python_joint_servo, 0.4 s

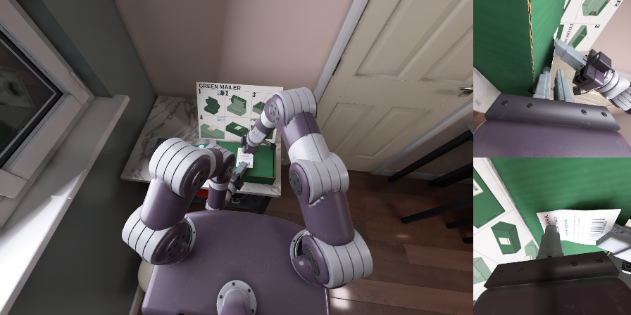R joints -21 62 2 93 -128 -13 59, 505 23 881, 17 26 -95, -98 0 -18, 0. L joints -26 49 81 67 1 -99 -86, 415 23 885, 90 -41 -15, 17 0 99, 13. Torso joints 791. Base. Camera 8 8 1651, 50 6 -86, 12 -99 0
right.servo_j([-0.363, 1.075, 0.038, 1.629, -2.230, -0.231, 1.033])
right.gripper.move(0.000)
left.servo_j([-0.451, 0.862, 1.420, 1.161, 0.026, -1.721, -1.494])
left.gripper.move(0.013)
torso.move(0.791)
base.move(0.000, 0.000, 0.000)

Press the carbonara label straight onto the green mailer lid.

right.servo_j([-0.363, 1.086, 0.037, 1.619, -2.230, -0.231, 1.033])
left.servo_j([-0.450, 0.843, 1.438, 1.183, 0.025, -1.740, -1.494])
